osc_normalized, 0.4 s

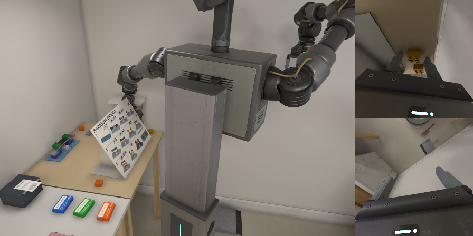R 563 -205 492, 0 0 -100, 0 100 0, 110. L 301 639 23, 0 -41 -91, 100 -1 0, 57. Base. Camera -767 -365 833, 75 49 -45, 56 -83 1

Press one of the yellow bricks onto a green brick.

[0.000, 0.000, 0.000, 0.000, 0.000, 0.000, -1.00, 0.001, 0.002, -0.013, 0.006, -0.001, 0.000, -0.03, 0.000, 0.000, 0.000]
